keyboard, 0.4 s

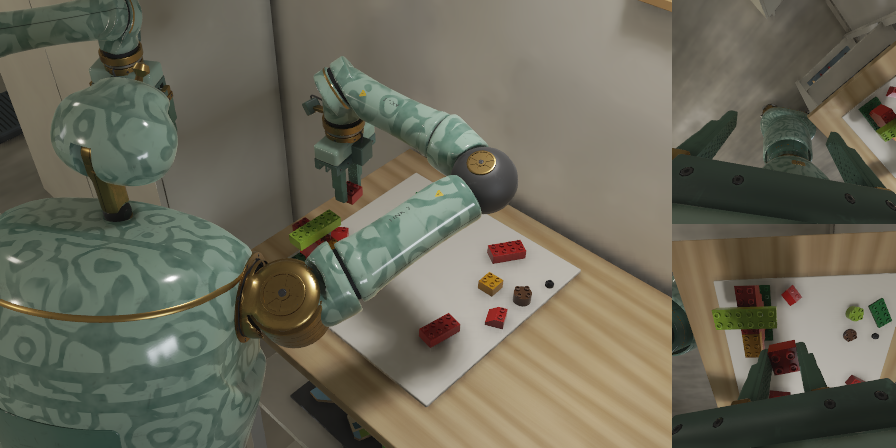R -16 884 1060, 2 100 0, 59 -1 81, 30. L -374 786 1132, 0 100 0, 97 0 -25, 110. Base. Camera 1822, -3 67 74, 100 4 0

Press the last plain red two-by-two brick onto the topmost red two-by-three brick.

R> a76 f38 w9 e10 x30
